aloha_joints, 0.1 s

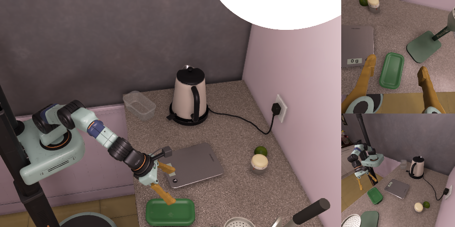R joints 74 46 55 30 53 -53, 277 -444 184, 51 -35 -79, -56 -83 0, 100. Torso joints 785. Camera -62 -942 1080, 41 59 -70, 82 -57 0
[1.297, 0.796, 0.953, 0.519, 0.922, -0.919, 1.00, 0.785]

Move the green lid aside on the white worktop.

[1.297, 0.796, 0.937, 0.512, 0.936, -0.908, 1.00, 0.761]
